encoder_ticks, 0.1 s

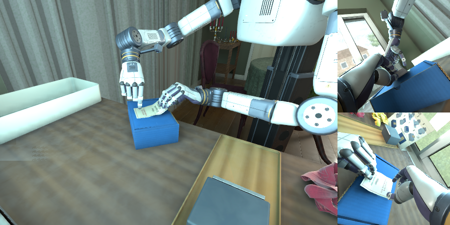R joints 56 19 -64 74 80 -64 -44, 569 14 843, 0 0 -100, 8 100 0, 22, tips 15 21 125, 15 72 125, 6 43 74, -10 40 66, -21 39 60. L joints 11 19 -70 98 -83 -70 100, 484 17 830, 87 1 -50, -50 -1 -87, 0, tips 15 -41 123, 21 -52 125, 4 -52 125, -12 -47 121, -28 -49 109. Torso joints 711. Camera 632 576 1099, -26 -84 -47, -96 29 2
2685,2259,1315,2889,2961,1319,1553,22,15,21,125,15,72,125,6,43,74,-10,40,66,-21,39,60,2177,2269,1251,3160,1108,1251,3182,0,15,-41,123,21,-52,125,4,-52,125,-12,-47,121,-28,-49,109,711

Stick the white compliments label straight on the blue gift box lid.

2666,2248,1310,2869,2952,1339,1536,22,15,22,124,15,72,125,5,44,74,-10,40,66,-21,38,59,2177,2270,1251,3160,1108,1251,3181,0,16,-52,119,20,-44,122,5,-47,123,-12,-46,120,-28,-49,109,711
